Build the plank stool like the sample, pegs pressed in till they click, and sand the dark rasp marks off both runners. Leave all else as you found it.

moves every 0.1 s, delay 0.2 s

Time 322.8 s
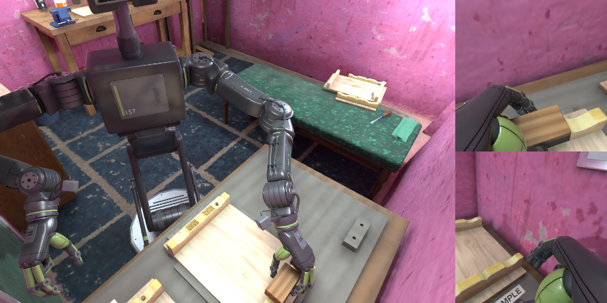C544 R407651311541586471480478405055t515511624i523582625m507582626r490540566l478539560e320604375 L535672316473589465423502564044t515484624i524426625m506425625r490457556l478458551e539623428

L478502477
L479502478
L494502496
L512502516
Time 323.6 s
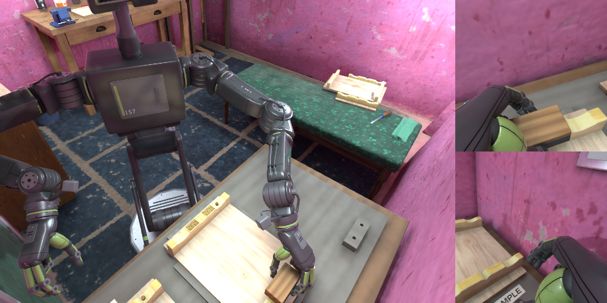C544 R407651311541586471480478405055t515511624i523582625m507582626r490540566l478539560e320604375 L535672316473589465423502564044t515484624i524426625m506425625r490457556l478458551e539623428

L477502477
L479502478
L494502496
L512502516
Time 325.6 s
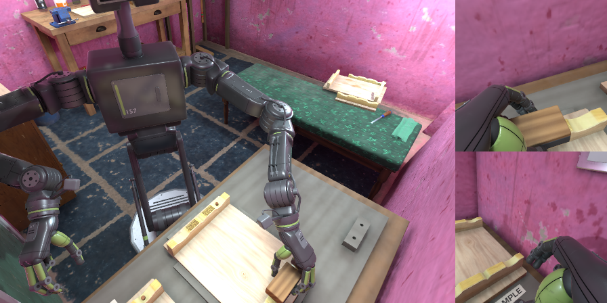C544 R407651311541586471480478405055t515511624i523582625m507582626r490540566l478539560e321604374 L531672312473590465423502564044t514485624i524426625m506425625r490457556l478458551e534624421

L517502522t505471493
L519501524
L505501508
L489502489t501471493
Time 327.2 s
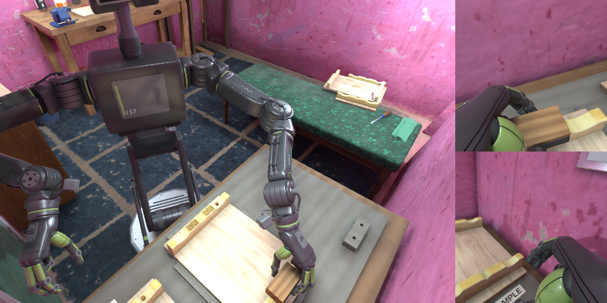C544 R407651311541586471480478405055t515511624i523582625m507582626r490540566l478539560e320604375 L532672313473589465423502564044t514484624i524426626m507425625r490457556l478458551e535623423

L518502522
L520502524
L505502508
L489502489
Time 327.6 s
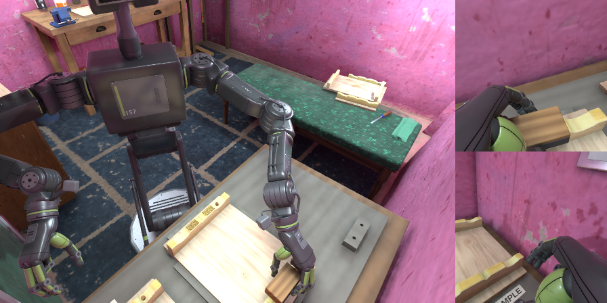C544 R407651311541586471480478405055t515511624i523582625m507582626r490540566l478539560e320604375 L534672315473589465423502564044t513484624i524426626m507424625r490457556l478458551e537624425

L478502478
L479502478e481499475
L494502496e495499492
L507502513e509501511
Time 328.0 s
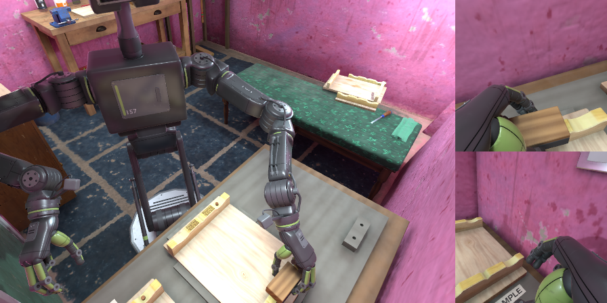C544 R407651311541586471480478405055t515511624i523582625m507582626r490540566l478539560e320604375 L532672313472589465423501564044t512484624i524426625m507424625r490457556l478458551e535624423

L521502525e517501522
L523502527e517498523
L515502518e510498514
Le502502503
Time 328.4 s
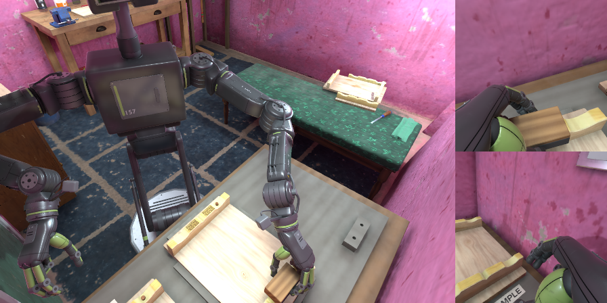C544 R407651311541586471480478405055t515511624i523582625m507582626r490540566l478539560e320604375 L533672315473590465423501564044t512485624i524426625m507424625r490457556l478458551e537623425

hold
hold
L491494509
L480487516
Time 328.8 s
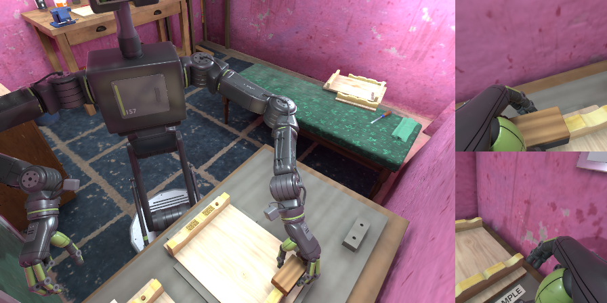C544 R407651311541586471480478405055t515511624i523582625m507582626r490540566l478539560e320604375 L537672319472589465423501564044t512485624i524426625m507424625r490457556l478458551e540623429

L469487523
L461493527
L457498529
L457499529e504501508
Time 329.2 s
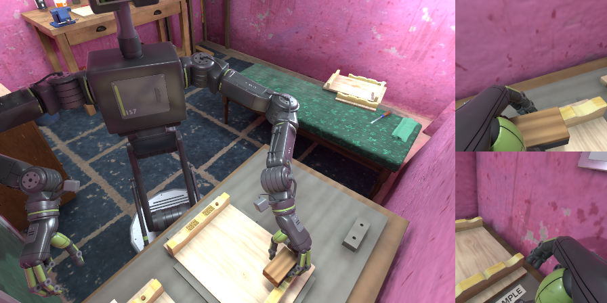C544 R407651311541587471480478405055t515511624i523582625m507582626r490540566l478539560e320604375 L528668326473589465423501564044t511484624i524426625m507424625r490457556l478458551e543623435

L458499529e503500506
L458500529
L458500529
L457500529
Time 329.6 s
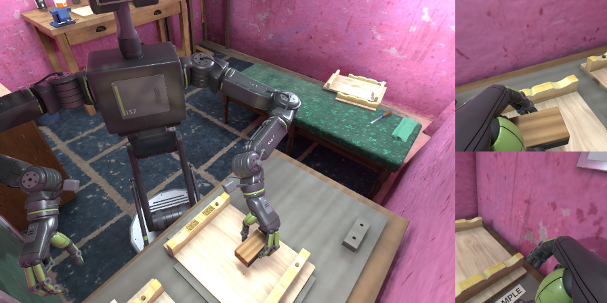C544 R407651311541586471480478405055t515511624i523582625m507582626r490540566l478539560e320604375 L512668337472589464423501564044t511484624i524426625m507424625r490457556l478458551e545623438

L457499529
L458500529e493505489
L459500528
L463500525
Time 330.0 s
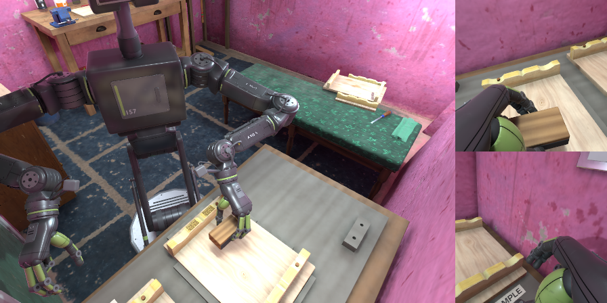C544 R407651311541586471480478405055t515511624i523582625m507582626r490540566l478539560e320604375 L494668350472589464423501564044t511484624i524426625m507424625r490457556l478458551e543627437

L471503520
L480506514
L490504508
hold
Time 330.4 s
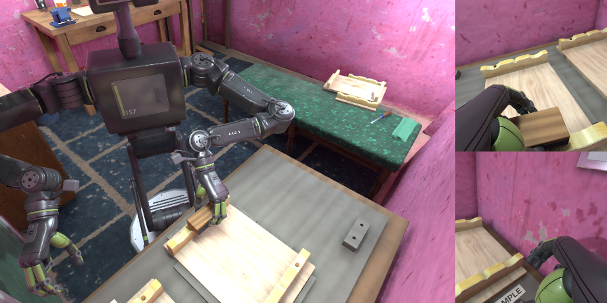C544 R407651311541586471480478405055t515511624i523582625m507582626r490540566l478539560e320604375 L478669360472589464423501564044t511484624i524426625m507424625r490457556l478458551e539630432

hold
hold
hold
L496501498501496501500
L492503496501493502500
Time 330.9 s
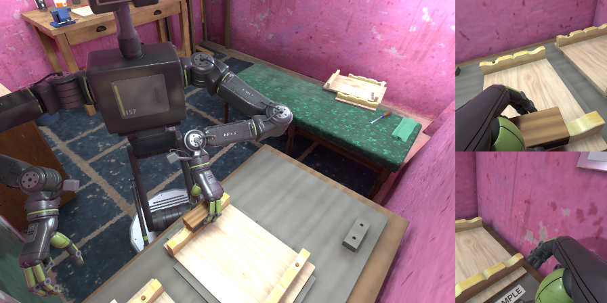C544 R407651311541586471480478405055t515511624i523582625m507582626r490540566l478539560e320604375 L476670362471589465423501564044t511484624i524426625m507424625r490457556l478458551e538631431

L492504495501495501500
L496504497
L505504507e504498505
L514504517e512496516
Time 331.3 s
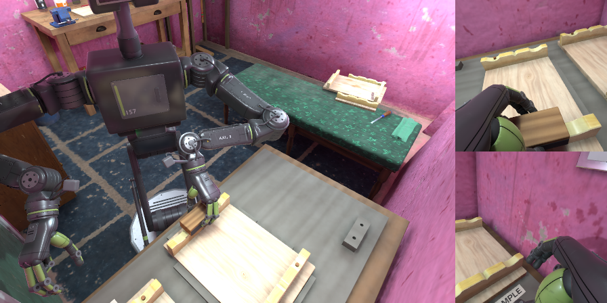C544 R407651311541586471480478405055t515511624i523582625m507582626r490540566l478539560e320604375 L473671360472589464419499559044t511484624i524426625m507424625r490457556l478458551e535633427

L520504523e517497525
L520504523e516497526
L506503508
L489503489
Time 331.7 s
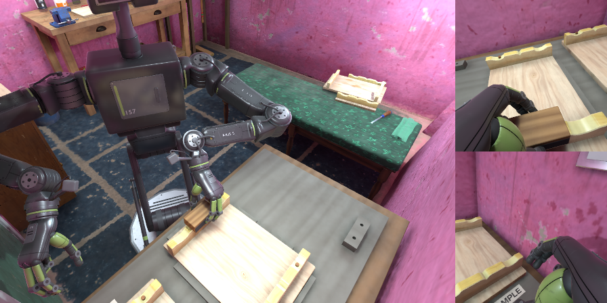C544 R407651311541586471480478405055t515511624i523582625m507582626r490540566l478539560e320604375 L478671366472589464419499559044t512485624i524426625m507424625r490457556l478458551e541631434

L479503478
L479503478
L494503496
L511503515500500500500e511498515
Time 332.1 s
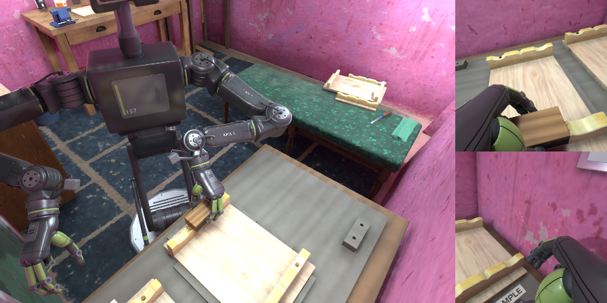C544 R407651311541586471480478405055t515511624i523582625m507582626r490540566l478539560e321604374 L474671361473589464419499558044t512484624i524426625m507424625r490457556l478458551e535633427

L522504527e519495527
L523504527
L515504518
hold
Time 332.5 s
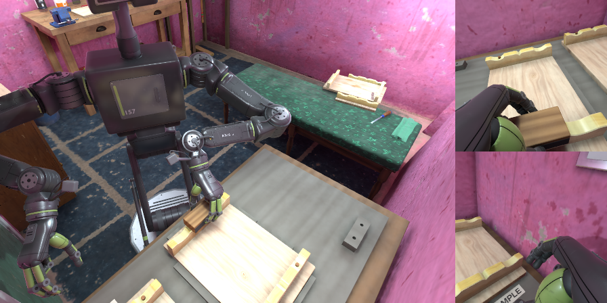C544 R407651311541586471480478405055t515511624i523582625m507582626r490540566l478539560e320604375 L477671365473589463419499558044t512485624i524426625m507424625r490457556l478458551e539632432

hold
hold
L492503492
L483503482
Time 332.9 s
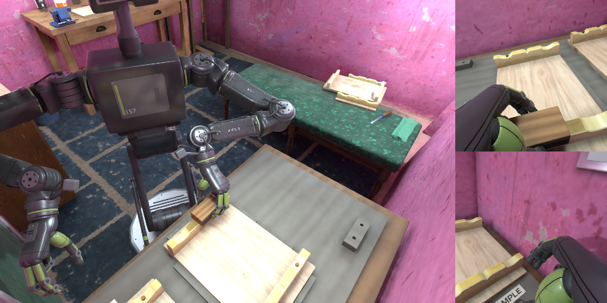C544 R407651311541586471480478405055t515511624i523582625m507582626r490540566l478539560e321604375 L481671369473589463419499558044t512485624i524426625m507424625r490457556l478458551e542631436

L478503476
L480503479
L495503497e496499494
L511503515
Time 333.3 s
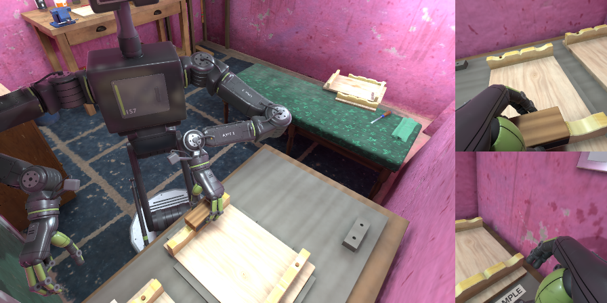C544 R407651311541586471480478405055t515511624i523582625m507582626r490540566l478539560e321604374 L476671362473589464419499558044t512485624i524426625m507424625r490457556l478458551e536633429

L521504526
L521503525
L506503508
L489503488
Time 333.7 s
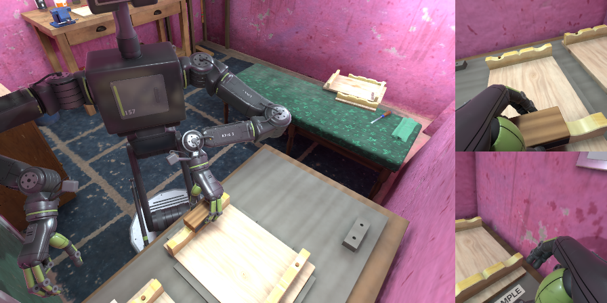C544 R407651311541586471480478405055t515511624i523582625m507582626r490540566l478539560e320604375 L478671366473589463419499558044t512485624i524426625m507424625r490457556l478458551e540632434

L479503477e481504472
L480503479e482502475
L494503497
L511503516
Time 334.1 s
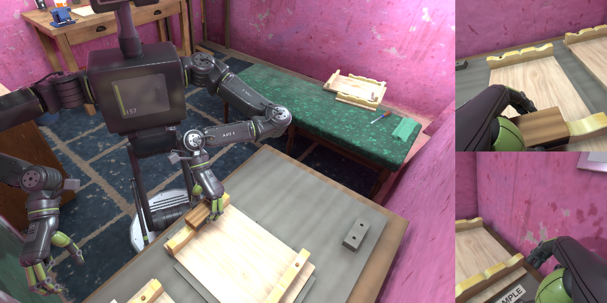C544 R407651311541586471480478405055t515511624i523582625m507582626r490540566l478539560e321604374 L476671362473589464419499558044t512485624i524426625m507424625r490457556l478458551e536633429

L522504526
L522504525
L506503508
L488503488e489502483
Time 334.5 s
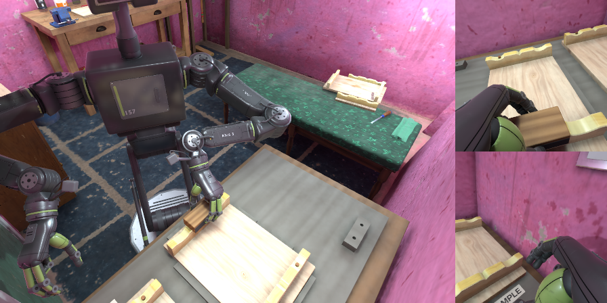C544 R407651311541586471480478405055t515511624i523582625m507582626r490540566l478539560e320604375 L477671365473589463419499558044t512485624i524426625m507424625r490457556l478458551e539632432

L478503477e481504472
L480503479e482503475
L495503497
L511503516
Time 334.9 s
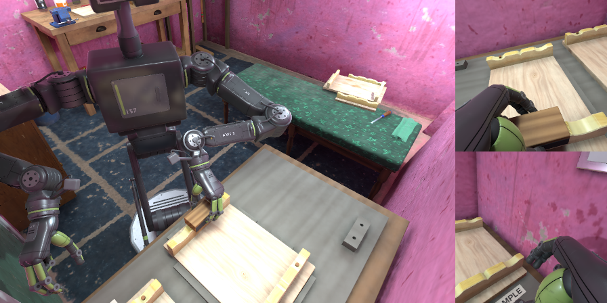C544 R407651311541586471480478405055t515511624i523582625m507582626r490540566l478539560e321604374 L475671362473589464419499558044t512485624i524426625m507424625r490457556l478458551e536633429

L522503526
L522504525
L506503507
L488503488e489502483
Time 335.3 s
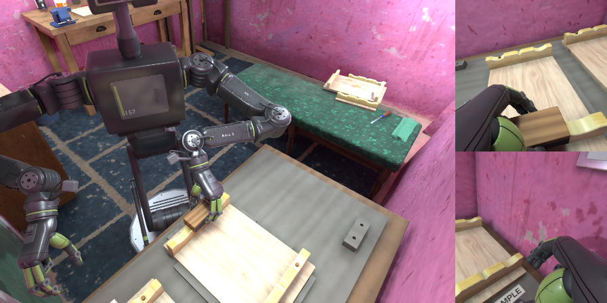C544 R407651311541586471480478405055t515511624i523582625m507582626r490540566l478539560e320604375 L479671366473589463419499558044t512485624i524426625m507424625r490457556l478458551e540632435

L478503477e481503472
L479503479e481504475
L495503497e496502495
L512503516e511499516
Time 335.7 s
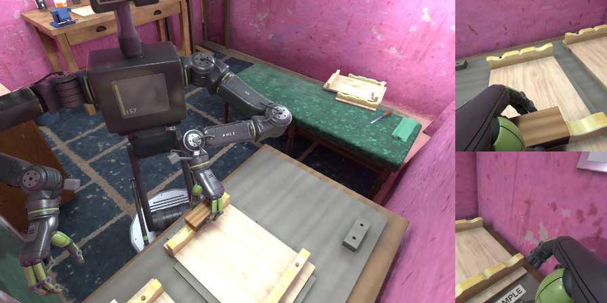C544 R407651311541586471480478405055t515511624i523582625m507582626r490540566l478539560e321604374 L474671361473589464419499558044t512484624i524426625m507424625r490457556l478458551e535633426

L522503526e519497528
L521504525e517497527
L506503508
L489503488
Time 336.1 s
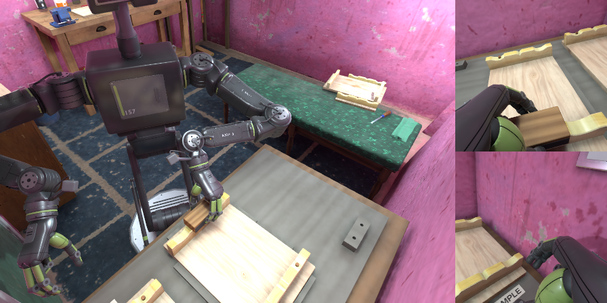C544 R407651311541586471480478405055t515511624i523582625m507582626r490540566l478539560e320604375 L478671366473589463419499558044t512485624i524426625m507424625r490457556l478458551e540631434

L479503477
L479503478
L494503496
L512503516e510498515
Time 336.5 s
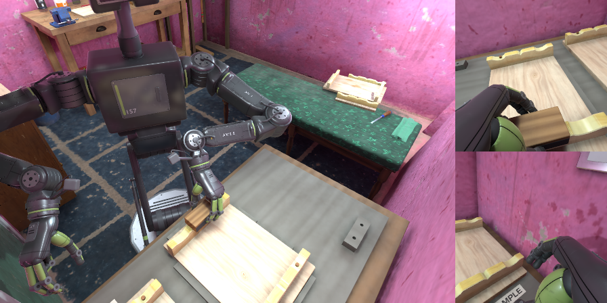C544 R407651311541586471480478405055t515511624i523582625m507582626r490540566l478539560e321604374 L474671361473589464419499558044t511484624i524426625m507424625r490457556l478458551e535633426

L522503527e519495527
L521503526e518495527
L506503508
L489503488
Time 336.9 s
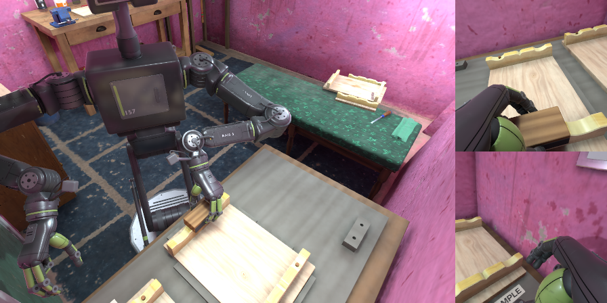C544 R407651311541586471480478405055t515511624i523582625m507582626r490540566l478539560e320604375 L477671365473589464419499558044t512485624i524426625m507424625r490457556l478458551e539632432

L478503477
L479503478
L494503496
L512503515e511497515
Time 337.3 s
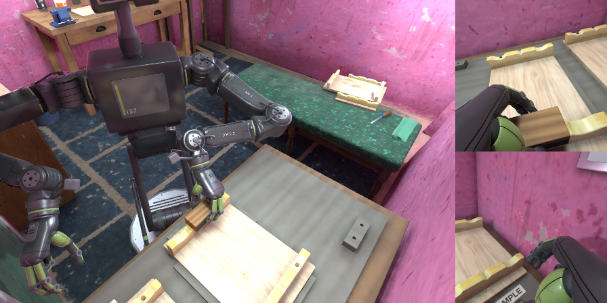C544 R407651311541586471480478405055t515511624i523582625m507582626r490540566l478539560e321604374 L476671363473589464419499558044t512485624i524426625m507424625r490457556l478458551e536633429

L522503526e519495527
L522503526e517496527
L506503508e504499506
L489503488
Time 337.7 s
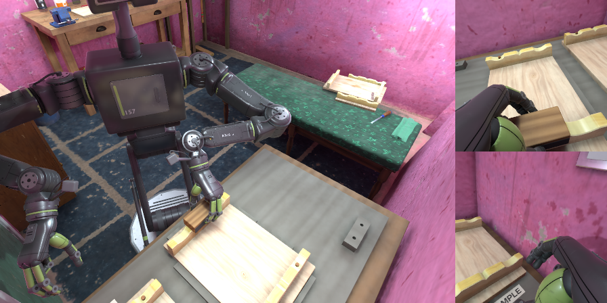C544 R407651311541586471480478405055t515511624i523582625m507582626r490540566l478539560e320604375 L477671365473589464419499558044t512485624i524426625m507424625r490457556l478458551e539632432

L478503477
L479503478
L494503496
L512503516
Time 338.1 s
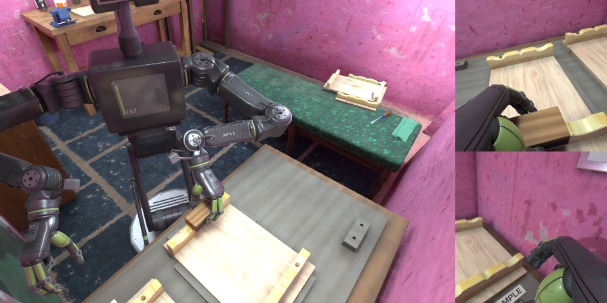C544 R407651311541586471480478405055t515511624i523582625m507582626r490540566l478539560e321604374 L474671361473589464419499558044t511484624i524426625m507424625r490457556l478458551e535633426

L522503526
L521503525e517495526
L506503508e503497505
L489503488e490502484
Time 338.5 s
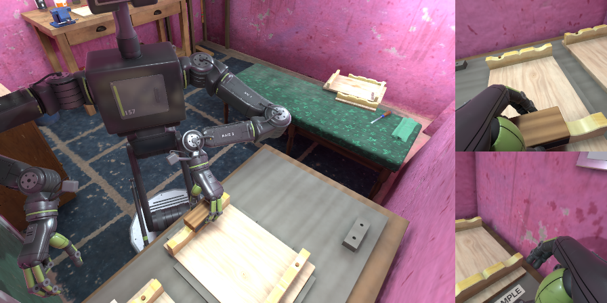C544 R407651311541586471480478405055t515511624i523582625m507582626r490540566l478539560e320604375 L478671366473589463419499558044t512485624i524426625m507424625r490457556l478458551e540632434

L479503477e481506473
L479503478e481505475
L494503496
L512503516
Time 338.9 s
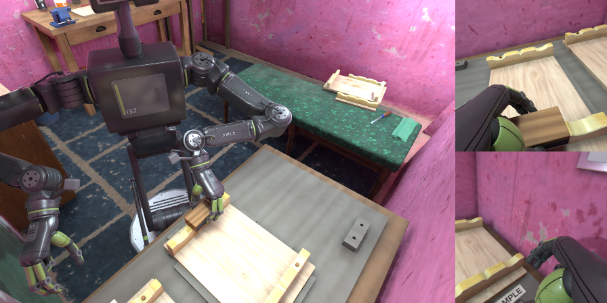C544 R407651311541586471480478405055t515511624i523582625m507582626r490540566l478539560e321604374 L476671363473589464419499558044t512485624i524426625m507424625r490457556l478458551e537632429

L522503527
L521503526
L506503507
L489503488e489502483
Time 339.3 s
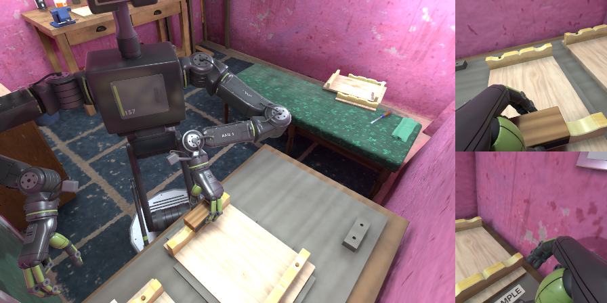C544 R407651311541586471480478405055t515511624i523582625m507582626r490540566l478539560e320604375 L478671366473589463419499558044t512485624i524426625m507424625r490457556l478458551e540632435

L478503477e482503472
L479503478e482503475
L495503496
L512503516
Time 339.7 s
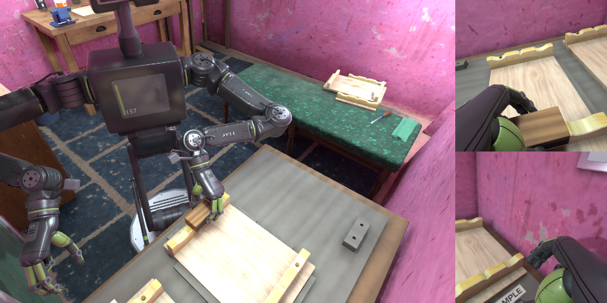C544 R407651311541586471480478405055t515511624i523582625m507582626r490540566l478539560e321604374 L475671363473589464419499558044t512485624i524426625m507424625r490457556l478458551e537633429

L522503527
L523501528
L518489519
L514477511e512483512
